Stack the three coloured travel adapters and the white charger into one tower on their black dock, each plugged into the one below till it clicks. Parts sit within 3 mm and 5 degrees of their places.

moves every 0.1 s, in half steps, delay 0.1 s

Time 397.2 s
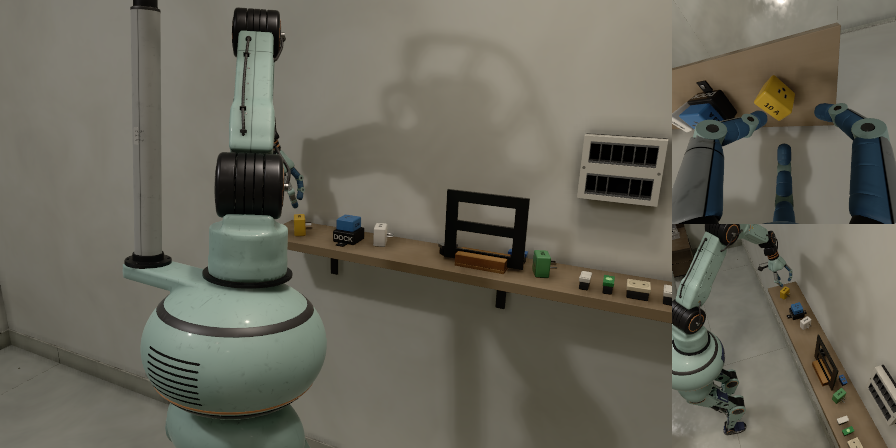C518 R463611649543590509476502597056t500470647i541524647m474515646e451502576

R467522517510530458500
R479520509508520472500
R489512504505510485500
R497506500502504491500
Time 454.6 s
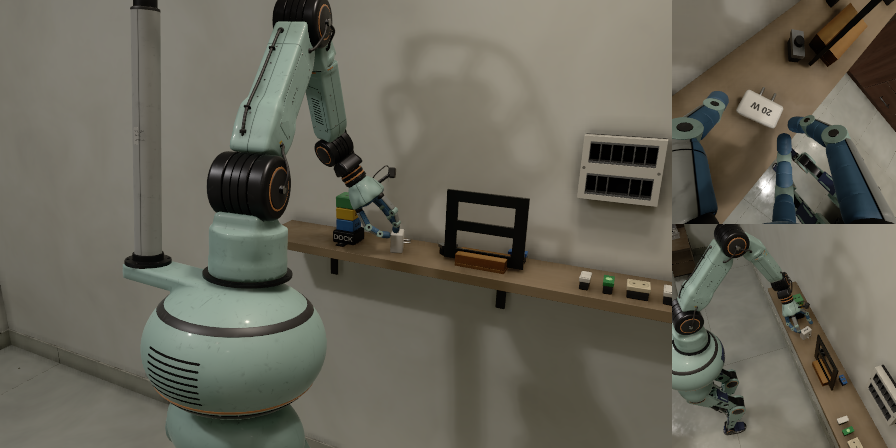C518 R531618600556582489481500402053t500425647i512507647m488507647e481494563

R509526502
R507524501
R507522501
R506518502
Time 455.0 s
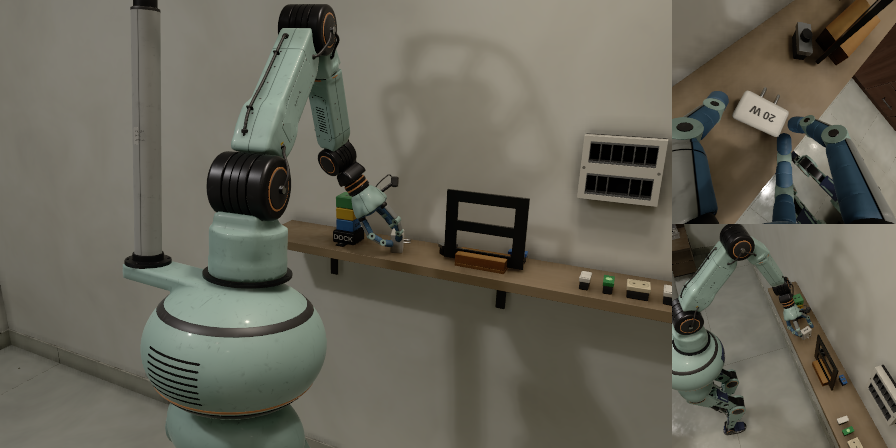C518 R533623601556582489481500402053t500425647i512507647m488507647e482496566

R506512502
R503508503
R502504501
hold
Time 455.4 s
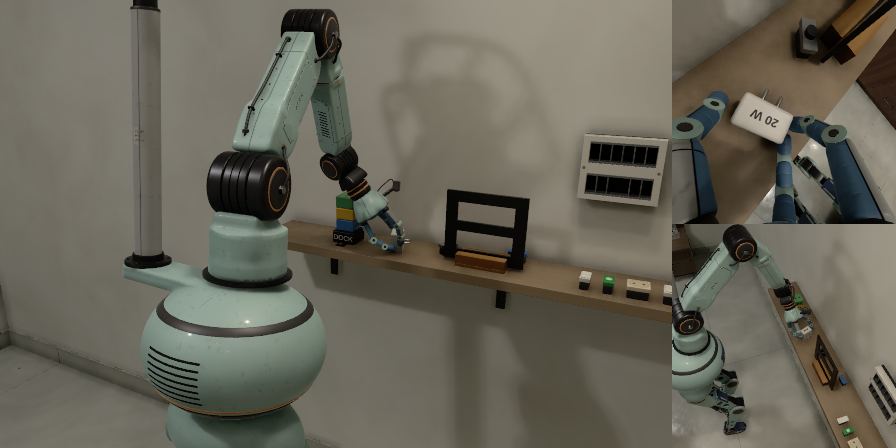C518 R534626601556582489481500402053t500425647i512507647m488507647e484499568

hold
Rt500511501
Rt500522502
Rt500521501
Rt500517499
Rt500517497m500499499
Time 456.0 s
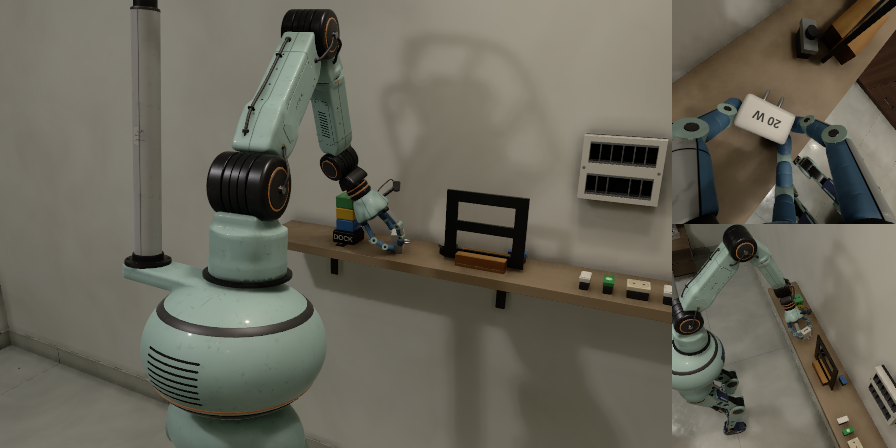C518 R534626601556582489481500402041t500443648i512508647m488508647e484499568

Rt500519496i499497499m500496498
Rt500523495i499494498m500492497
Rt500526494i498489497m501487496
Rt500529494i499485496m502483496
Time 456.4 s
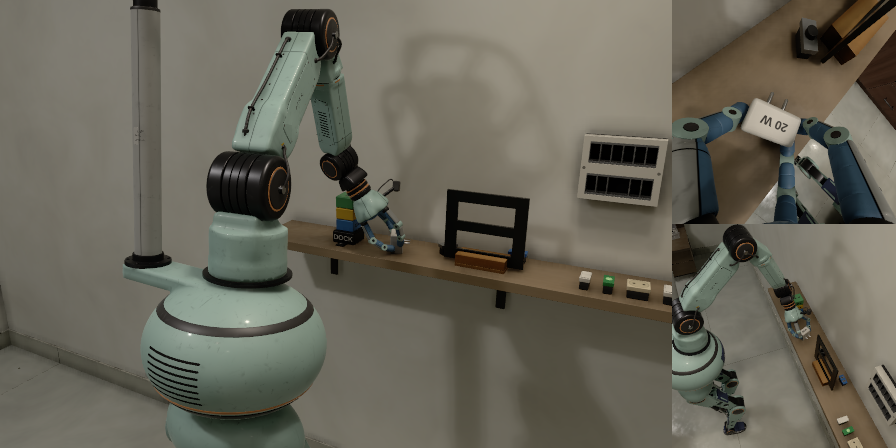C518 R534626601556582489481500402041t500449646i512512647m488512647e484499568

Ri497482495m505481495
hold
hold
R500494500
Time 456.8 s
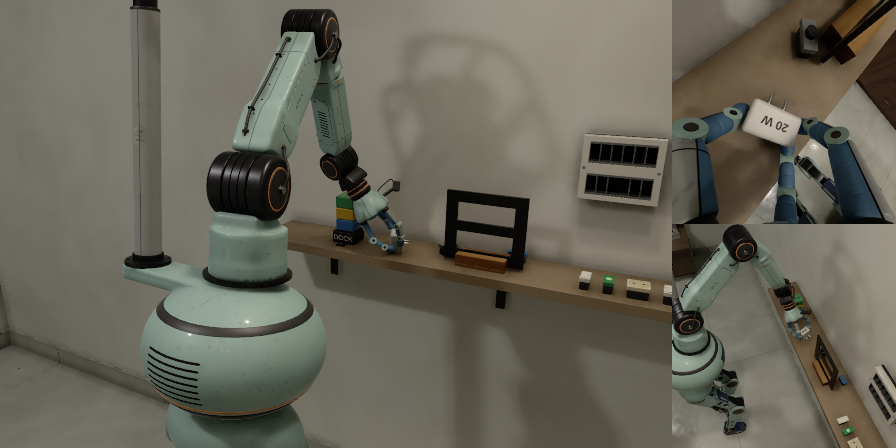C518 R534626601556582489481500402040t500450646i512511647m488512648e484499568

R500486500501502498500
R500474500505508497500
R500464500512516495500
R503458500523530491500
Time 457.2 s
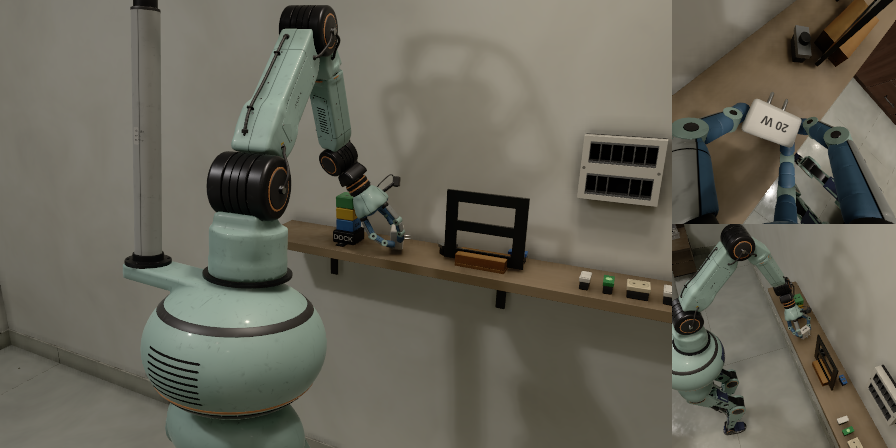C518 R534620601557581490475505403040t500450646i512511647m488512648e482495565

R506456502533544486500
R503456508541554483500
R501456514545558481500
R496456520548560478500
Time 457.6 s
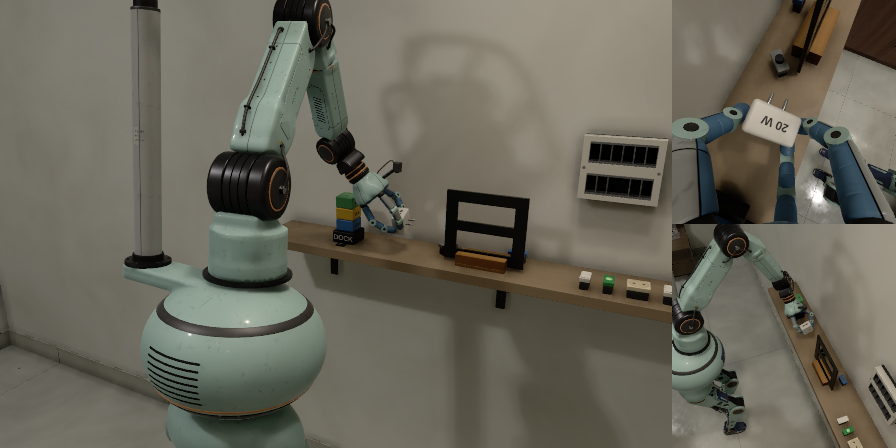C518 R535611603563577490444536425040t500450646i512511647m488512648e479491561

R492458525549560477500
R489460528549558477500
R484460528548558478500
R477460530549558477500
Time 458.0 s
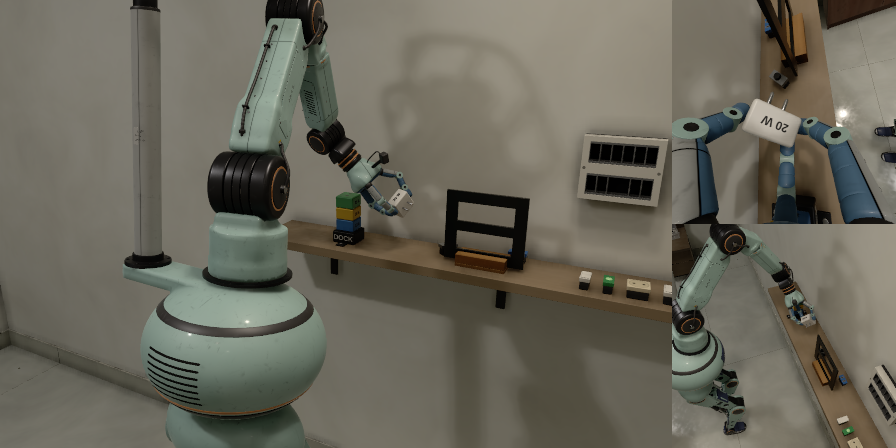C518 R533602608570571488430563467040t500450646i512511647m488512648e476491562

R474464530549556477500
R471468530549556477500
R467468532551556478500
R465470531551556478500
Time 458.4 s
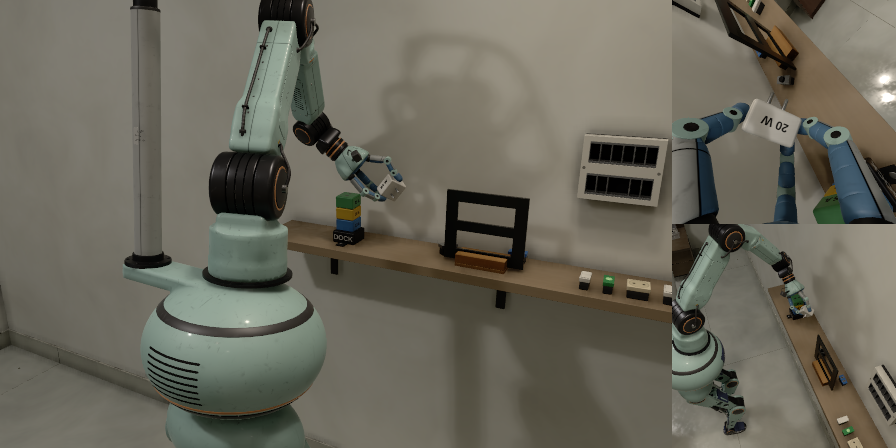C518 R526593615575563482443577530040t500450646i512511647m488512648e471492565

R464472530552556476500
R464476530551556475500
R464480530551554475500
R464486527551554475500
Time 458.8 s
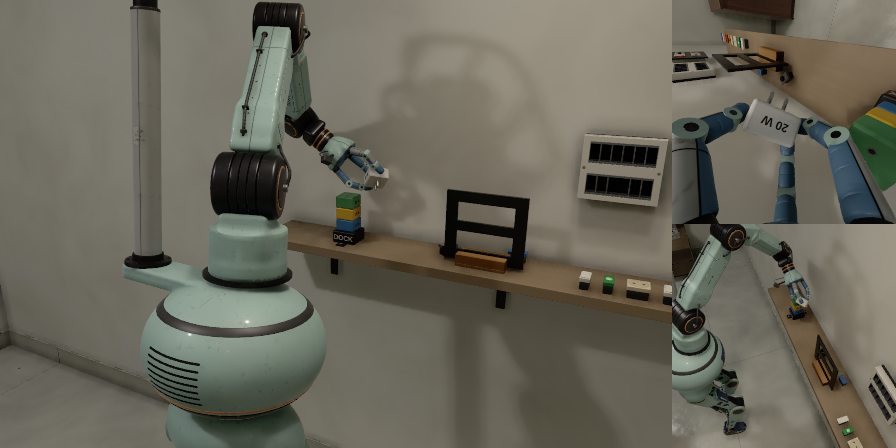C518 R519588621577559474474565571040t500450646i512511647m488512648e467495569

R462490525552556473500
R462496525551552475500
R466500524549550477500
R470504519544546480500
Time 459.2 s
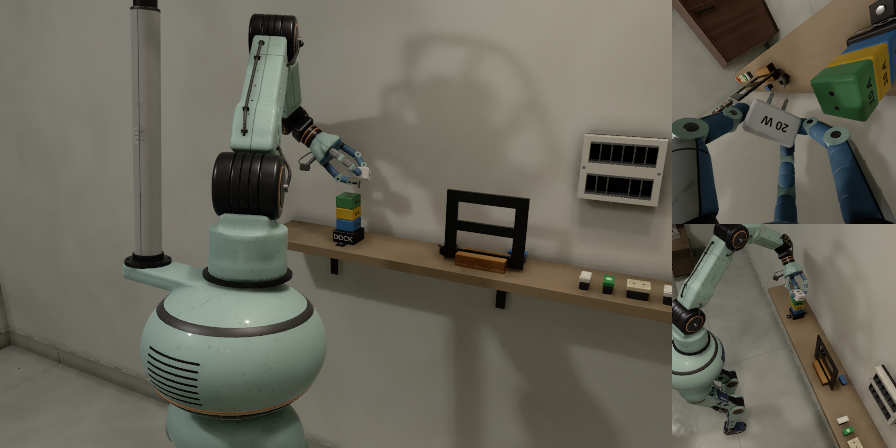C518 R510586626575556465522529593040t500450646i512511647m488512648e463502577

R474506515538540480500
R480504511529530485500
R485504508521522491500
R492502503512514495500
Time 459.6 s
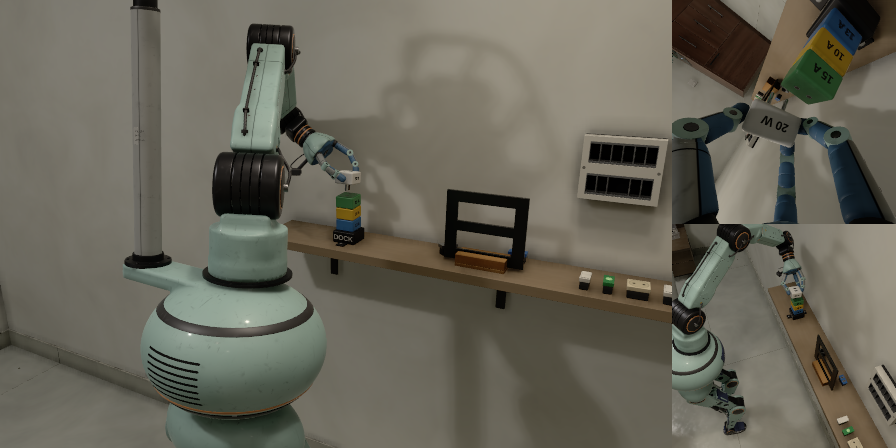C518 R505587629572557460545505589040t500450646i512511647m488512648e462506580

R497502500505506497500
hold
hold
hold
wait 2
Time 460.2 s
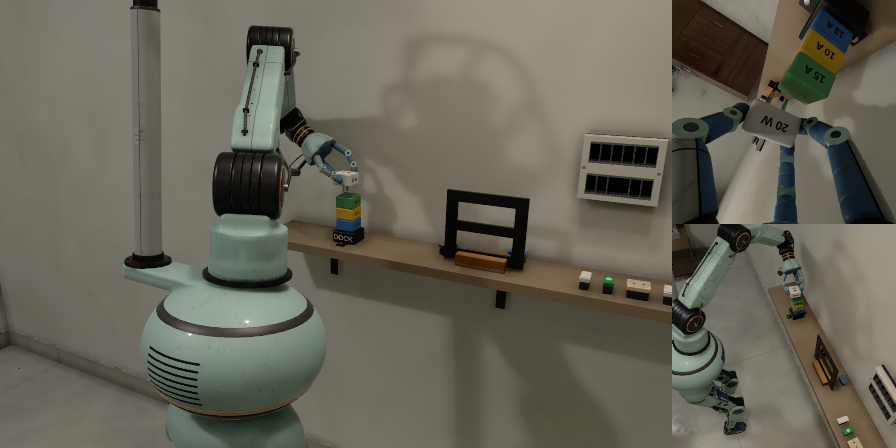C518 R505588629571557459549500587040t500450646i512511647m488512648e462507580

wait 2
R502502507504496498500
R504504511508494497500
R504504514508492497500
R505504512507492495500
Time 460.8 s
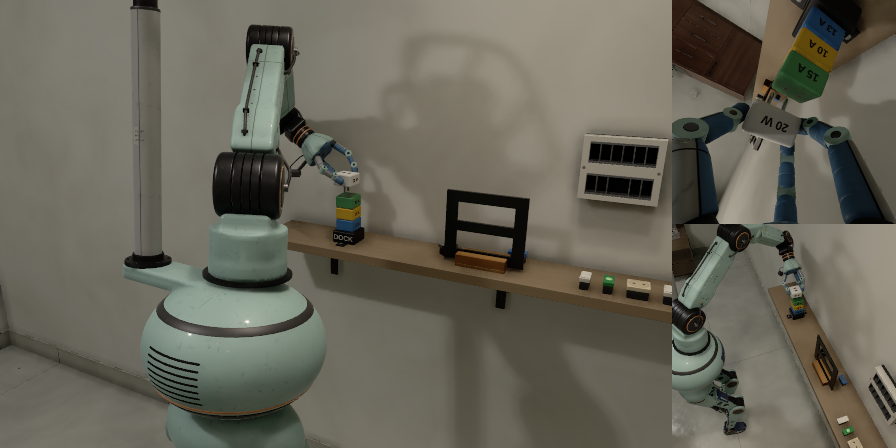C518 R505588631574557465546496589040t500450646i512511647m488512648e461506580

R503504508505494497500
R502504507504496498500
R502504504
R502506501
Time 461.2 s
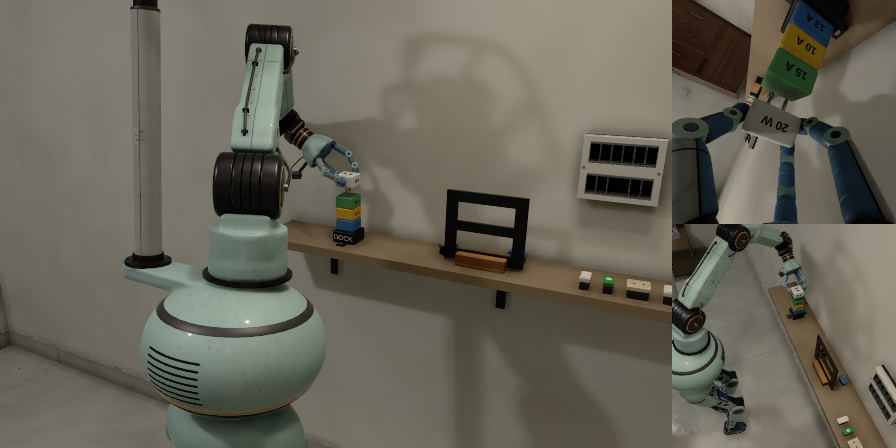C518 R506589633576557469543492590040t500450646i512511647m488512648e461506580

hold
hold
hold
R498502499501500498500
R498504499
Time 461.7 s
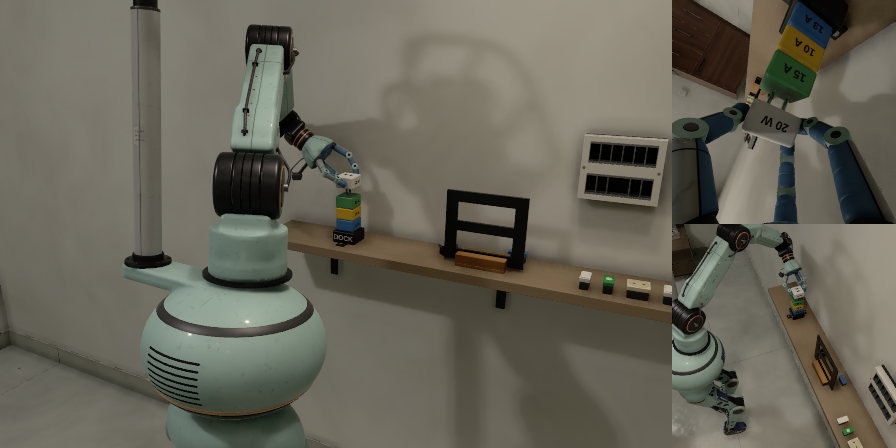C518 R506590633576557469543492590040t500450646i512511647m488512648e461506580

R498504499
R500504500
R500506500
R500506500
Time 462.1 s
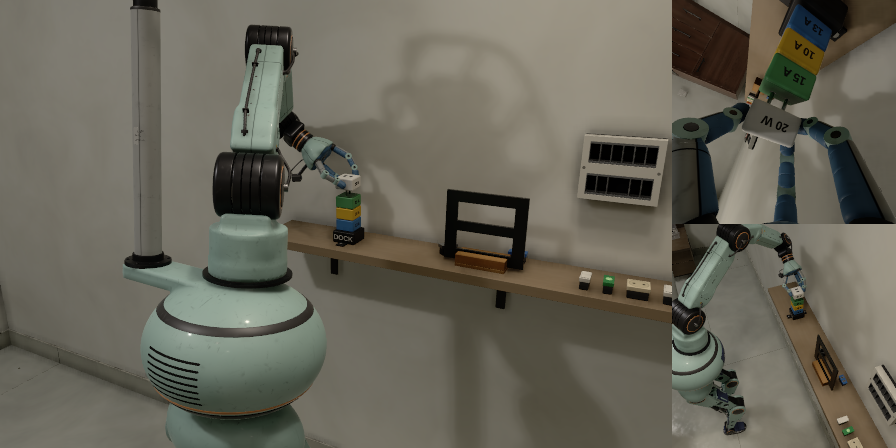C518 R506591633576557469543491590040t500450646i512511647m488512648e461506580

R500508500
R500508500
R500506500
hold
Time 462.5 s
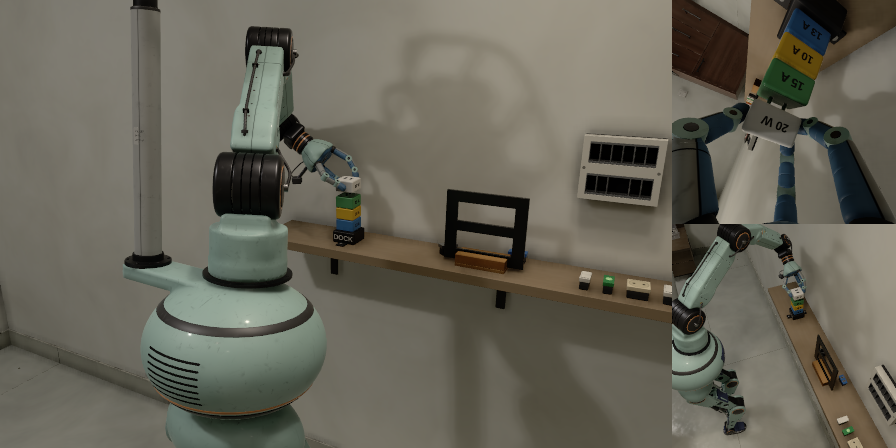C518 R506593633576557469543491590040t500450646i512511647m488512648e461507581

R500504500
hold
hold
hold
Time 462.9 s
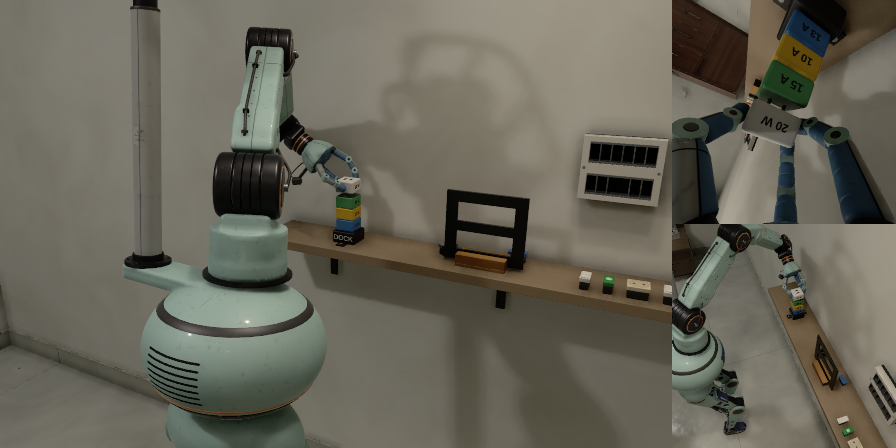C518 R506593633576557469543491590040t500450646i512512647m488512648e461507581

R499504502t500506501i500491498m500491497
R499508502t500509502i500487497m501486496
R499510502t500514502i500483496m501483494
R498512499t500520500i501481495m504481493
R498514499t500527497i503480495m506481492
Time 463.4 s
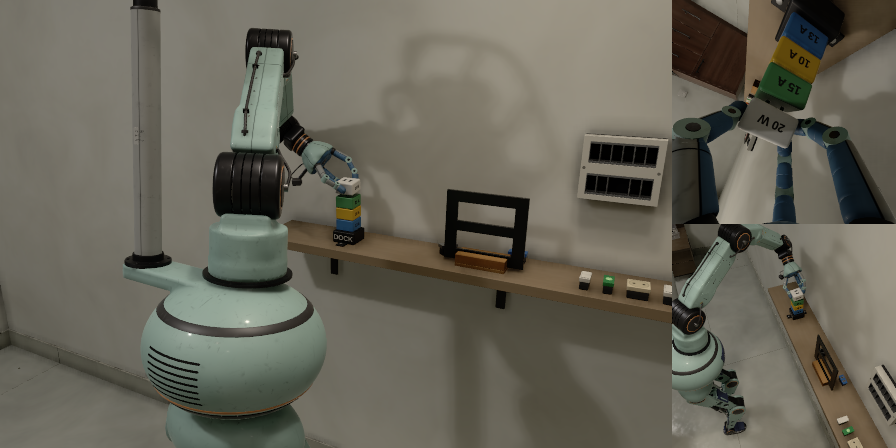C518 R506594633576557469543491590040t500446648i510509646m485508647e461508582

R498516499t500533493i504481496m509481492
R498520499
R498522499
R498520499t500511497i504496500m506497498
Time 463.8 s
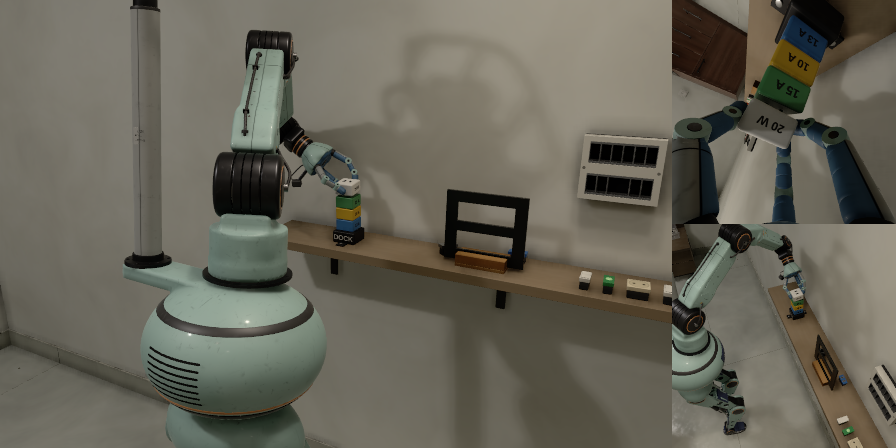C518 R506595633576556469543492590040t500447648i510509646m485509647e461509582

R497520500t500516496i506494501m508495498
R497522500t500520494i508490500m510492496
R497518500t500524494i510485500m512487494
Rt500526495i509483499m512481492
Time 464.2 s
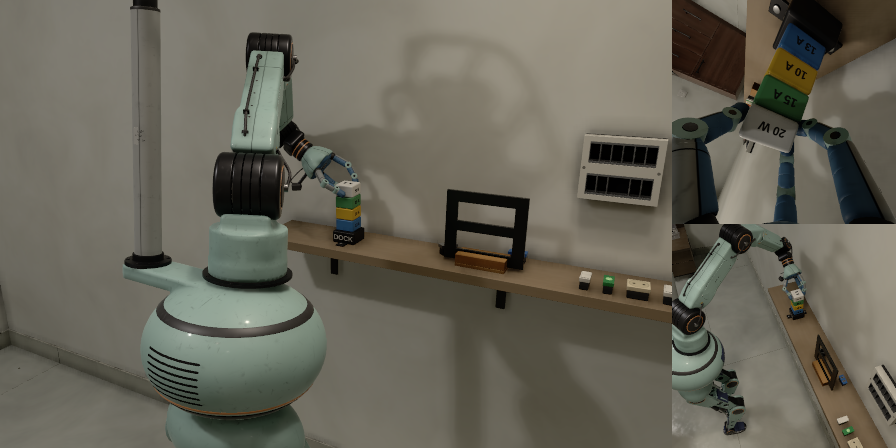C518 R506597633577556469542492590040t500450645i510512647m487513648e461510583

Rt500528496i508482498m512476489
hold
hold
R500508500t500505502i502490499m500489496
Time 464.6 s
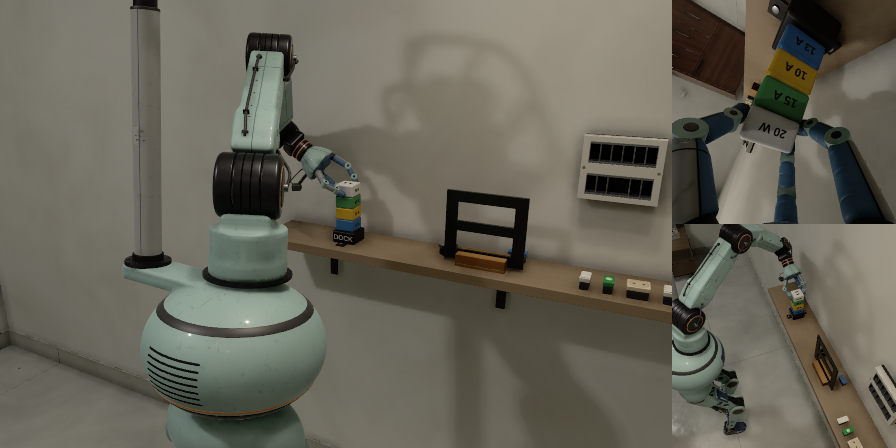C518 R506597633577556469542492590040t500450646i511512647m488512648e461510583

R500502503t500508502i502485499m500485494
R500498503t500512502i503481498m499481493
R500496500t500519500i504480497m502480491
Rt500526497i505481496m503480491
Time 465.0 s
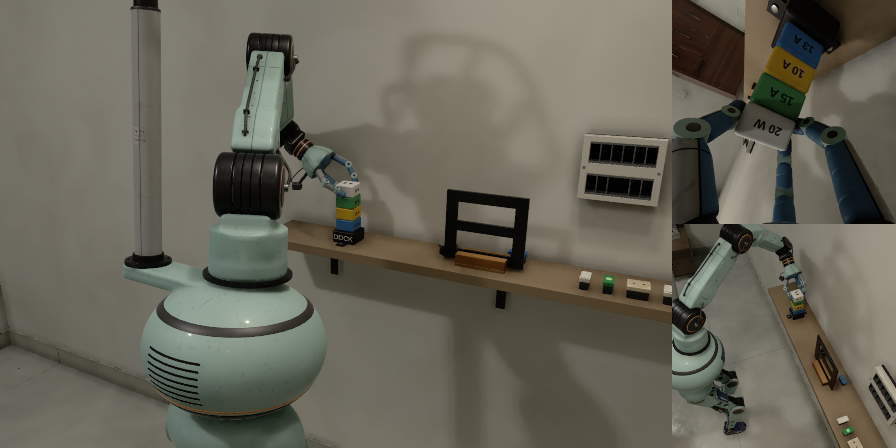C518 R506597634576557469543492590040t500444648i510506647m486507646e461510583

R498498499t500534493i506483496m505480492
hold
hold
Rt500481498i511507499m489506498
Rt500475496i510506498m489505498
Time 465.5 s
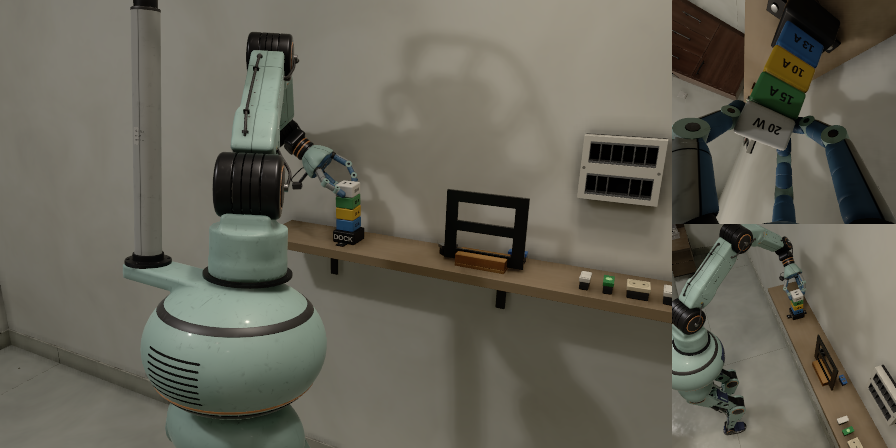C518 R506597634576557469543491590040t500445648i512507647m487507646e461510583

Rt500471493i510506498m489504498
Rt500484497i510506500m488506499
Rt500501501i504502501m496502501
Rt500510504i501500502m501501503
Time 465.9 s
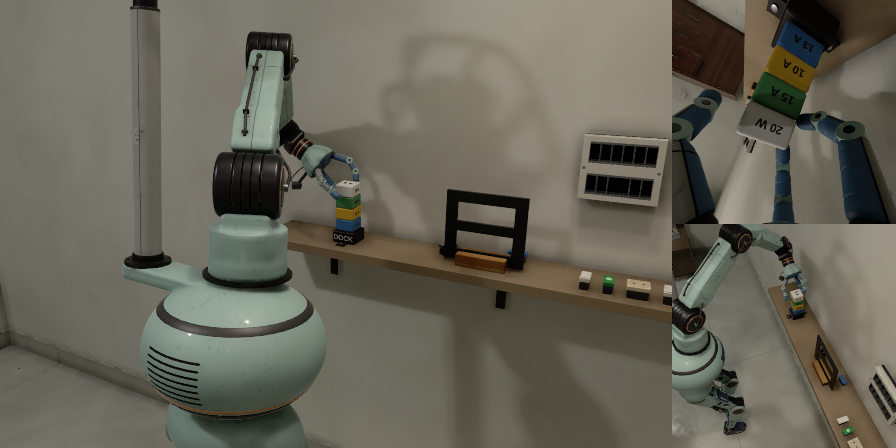C518 R506596634576557469543491590075t500417643i523513645m476512643e461510583

Rt500512503
Ri498499501
Rt500504500
Rt500502500m501500500
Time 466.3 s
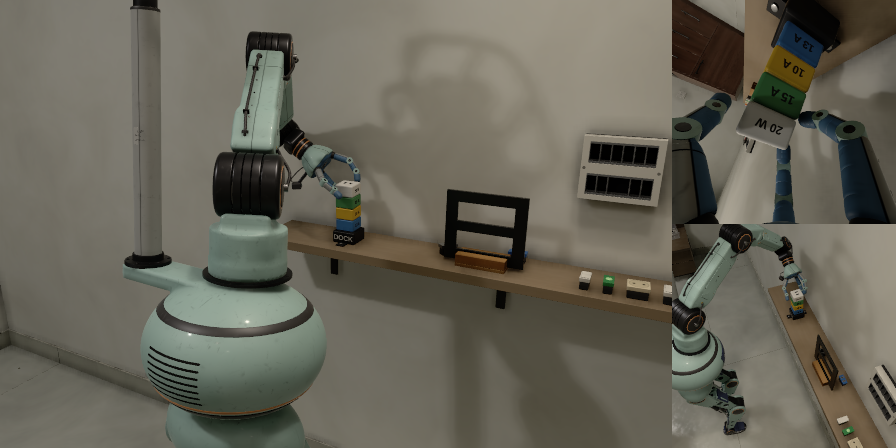C518 R506596634576557469543491590068t500429646i524513647m476513646e461510583

hold
hold
R497494503500502503500
R495486506503502505500
R489474509511506518500
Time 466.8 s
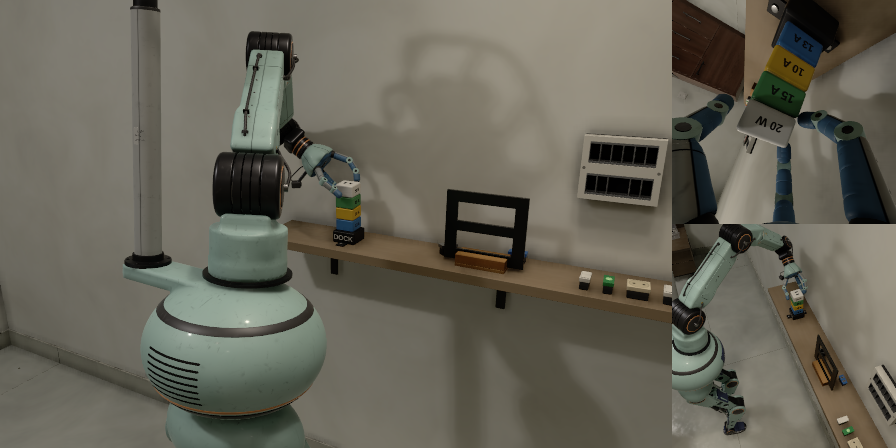C518 R505595634575559469544491590066t500431646i523513647m477513646e461509582

R486468507519514533500
R489466501529520549500
R494468492536524560500
R504474480540528564500
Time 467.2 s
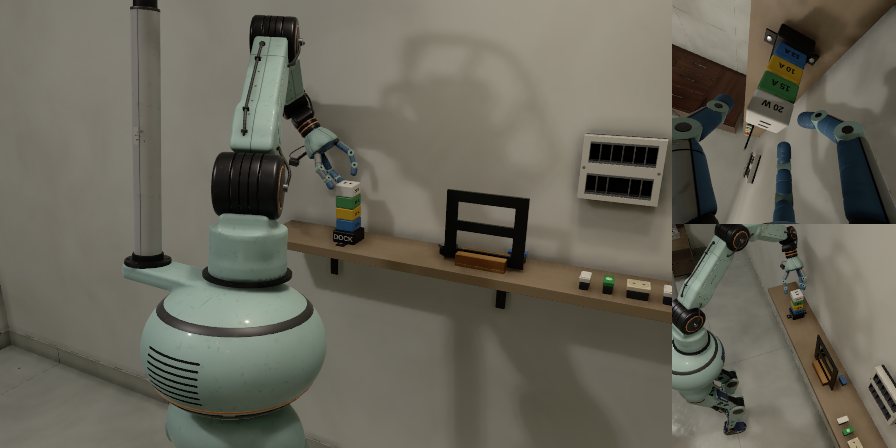C518 R502590635552581474556491582066t500431646i523513647m477513646e464501576

R514482472540528561500
R518488470536526553500
R519494474530524542500
R514500483522518527500
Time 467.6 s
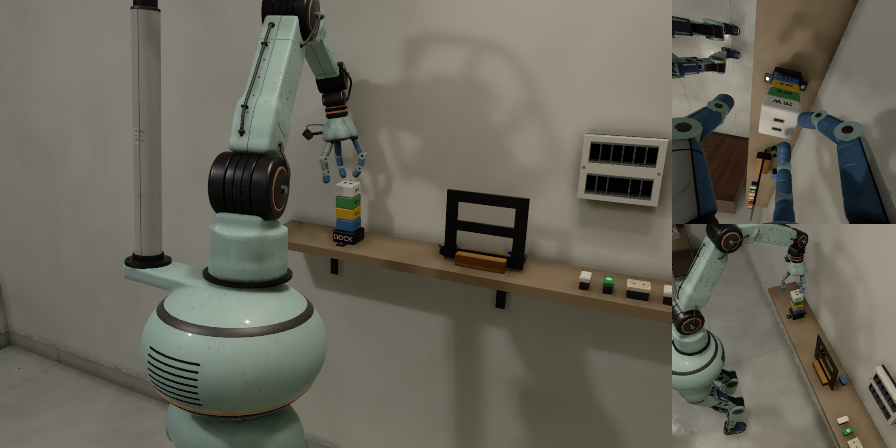C518 R504587629507600495575498566066t500431646i523513647m477513646e476487557

R508502491512510513500
hold
R501500498
hold
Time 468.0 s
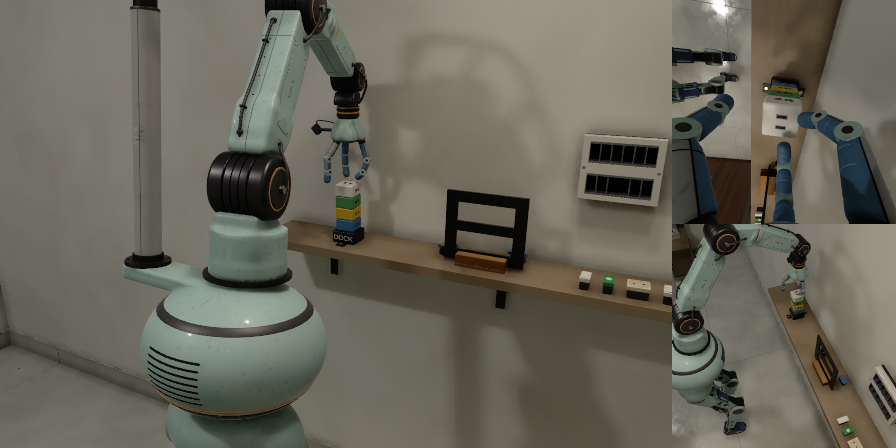C518 R505587628501600501578499562066t500431646i523513647m477513646e477486555

hold
Rt500512500i492496499m508495500
Rt500538500i490495500m510494500
Rt500531503
Rt500525501
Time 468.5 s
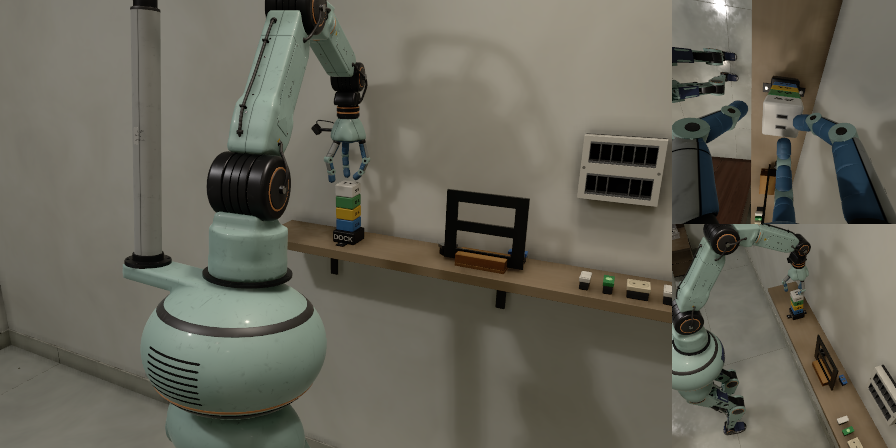C518 R505587628501600500578499562039t500455648i516510647m484509647e477486555

Rt500524499
hold
hold
Rt500504499
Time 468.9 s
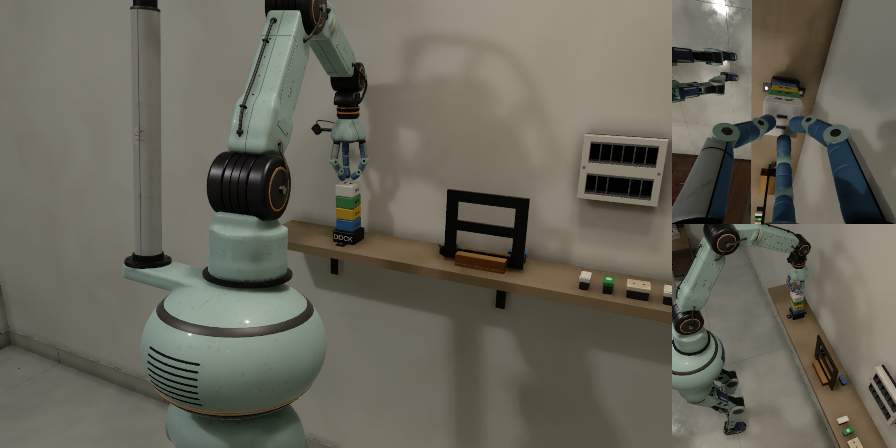C518 R505587628501600500578499562016t500483647i513508647m487508646e477486555

hold
hold
R500504500
R500510500
R500514500
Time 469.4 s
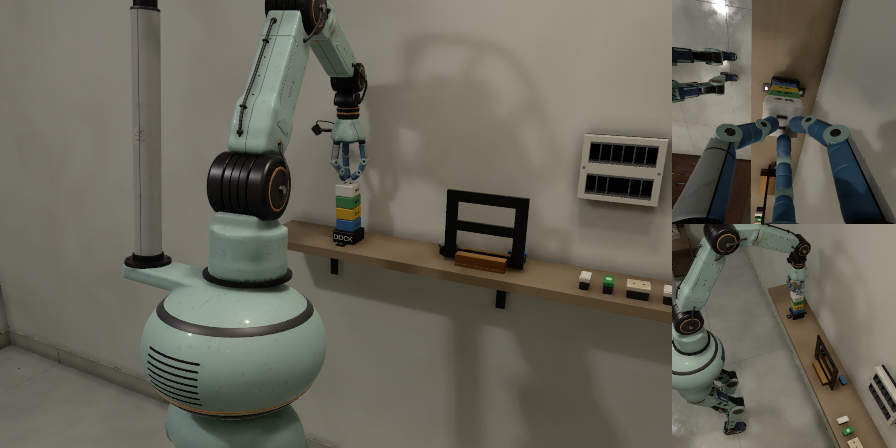C518 R505588628501600500578499562015t500485647i513508647m487508646e478486555

R500514500
R500514500
R500516500
R498520499499500502500i502499501
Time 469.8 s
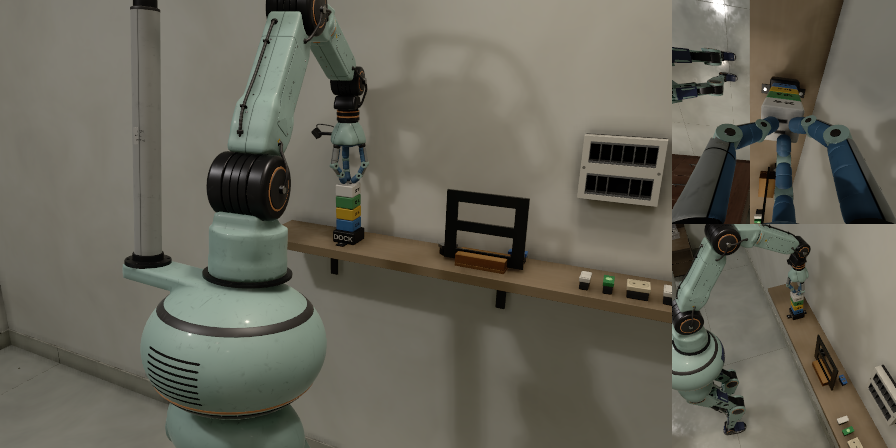C518 R505589628501600501578499562014t500485646i512508646m487508646e478487556

R500526497i503499501m499500501
R500530497t500497502i505499502m498501502
R500536497t500495503i506499503m497501503
Rt500492504i508499504m494502505
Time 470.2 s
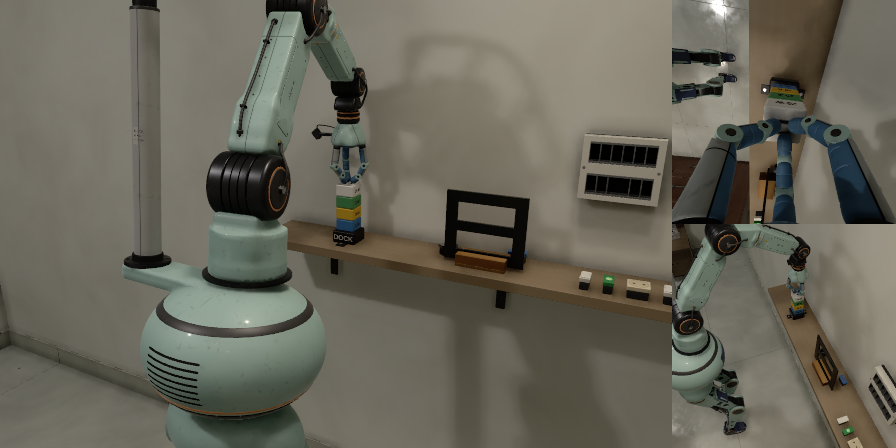C518 R505590628500600501578499562010t500488645i512507645m489507645e478487556

Rt500489505i509501505m491502505
hold
R500534497
R500522497t500496502i501504502m496502502
R500508497t500495503i502506502m493504503
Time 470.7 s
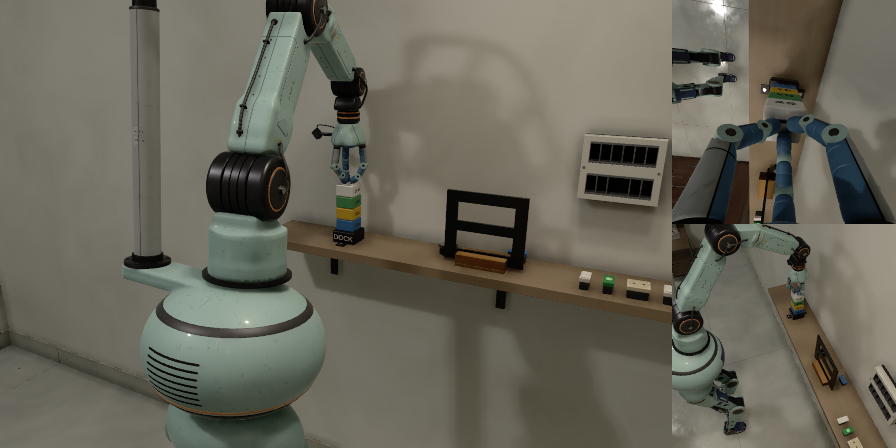C518 R505590628500600501578499562010t500487646i512505646m490506646e478487556

R500494497t500493503i504508502m490506503
R500482497t500493503i505510503m488506503
R500484500t500497501i502502501m494503501
Rt500502499i499497499m503498499
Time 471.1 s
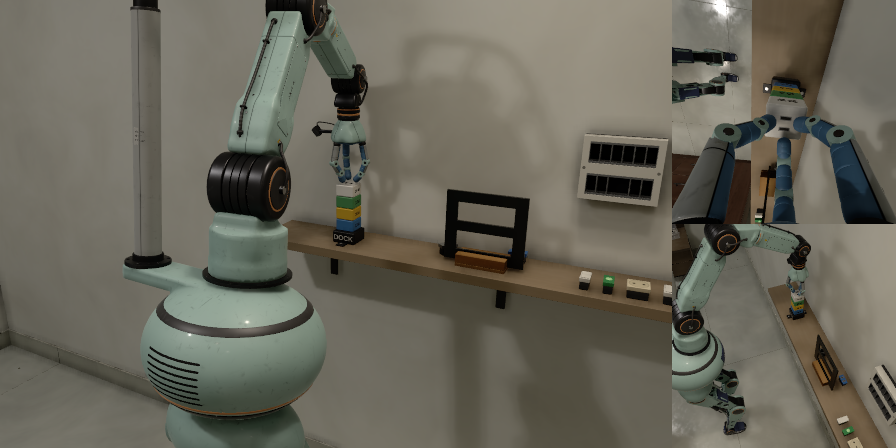C518 R505587628500600500578500562027t500480649i516514648m479512649e478486555

Rt500504498i498494498m507496498
Ri498496499
R500498500t500495499i504501499m498501499
R498492499t500482500i515508500m486508500
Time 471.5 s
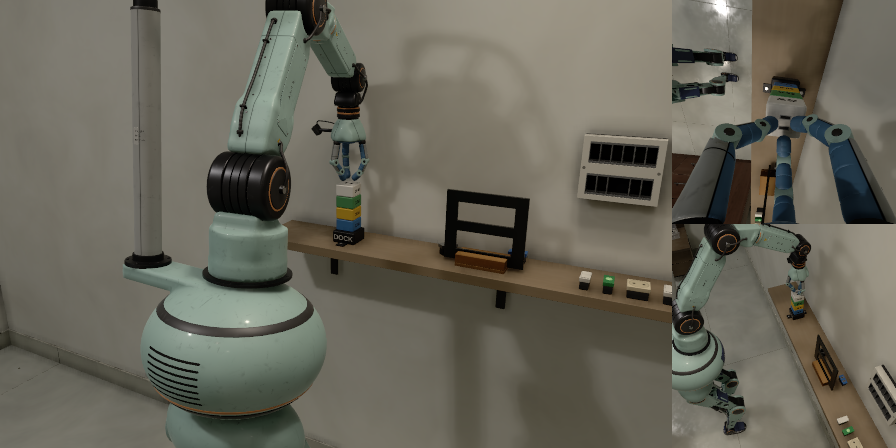C518 R505587628500600500578500562018t500484647i514509647m485508647e478486555

R498484499t500472500i525514500m475514500
R497468495500502500500t500466500i531518500m469518500
R496454489500504500500t500464499i533519499m467519499
R492444482500506500500t500463499i534520499m466520499
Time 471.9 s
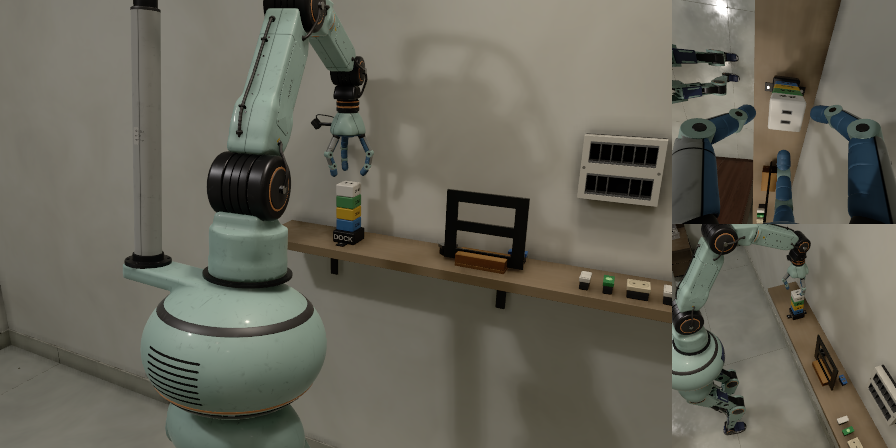C518 R504580627500600500579500561094t500444647i547527648m453527648e476484551

R490440478500506500500t500475500i524514499
R490446478500504500500t500488500
R492458482499504502500t500497499
R494474489499504502500t500499499
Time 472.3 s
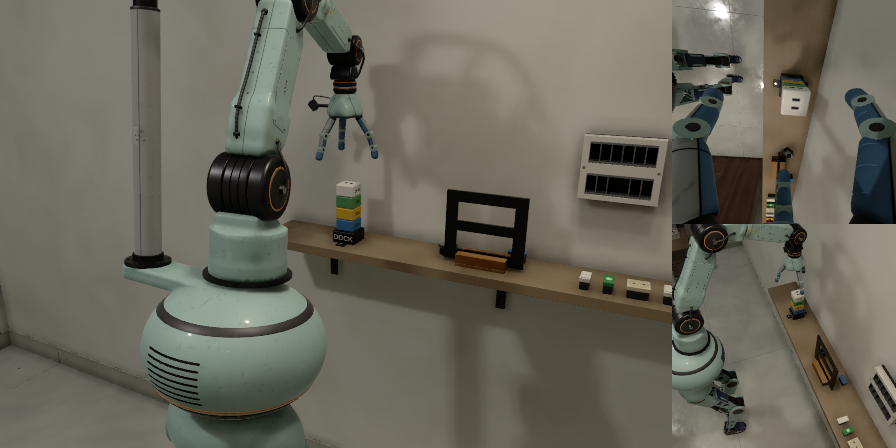C518 R502569622500600500581500558142t500419647i571541646m429541647e473480544

R497486495
R498496496t500499500
hold
hold
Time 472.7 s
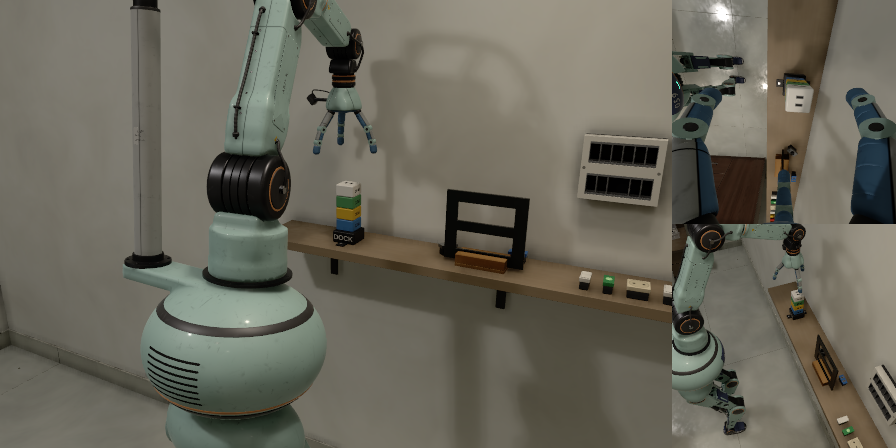C518 R502567621500600500582500557142t500418646i571541646m429541646e473479543

R502500501
hold
hold
hold
hold
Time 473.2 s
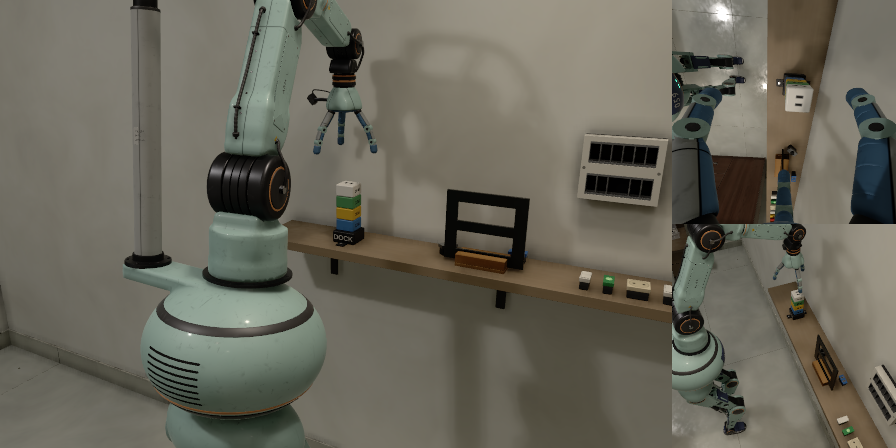C518 R502567622500600500582500557142t500418646i571541646m429541646e473479543

hold
hold
hold
hold
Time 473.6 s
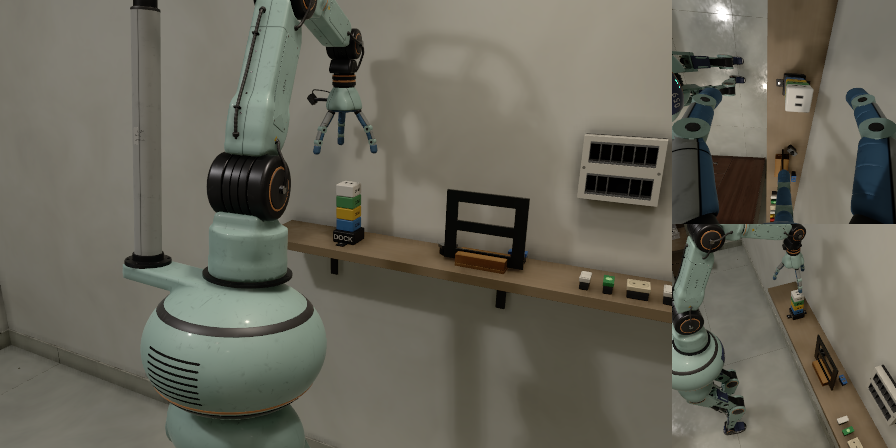C518 R502567622500600500582500557142t500418646i571541646m429541646e473479543

hold
hold
hold
hold
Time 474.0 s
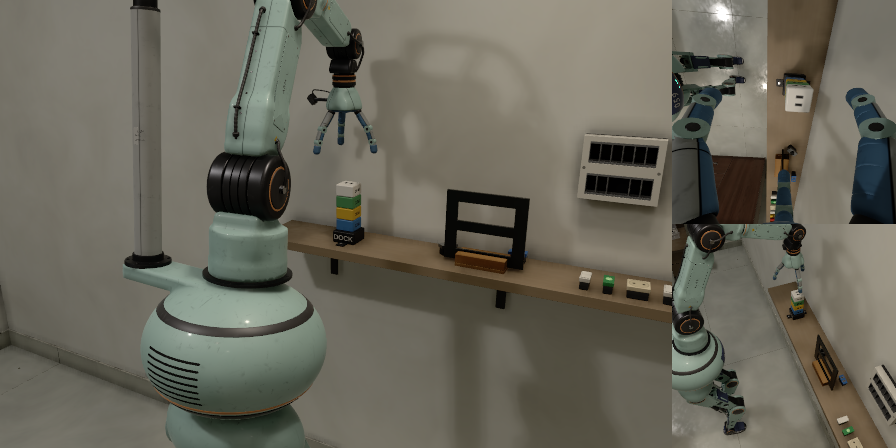C518 R502567622500600500582500557142t500418646i571541646m429541646e473479543

done
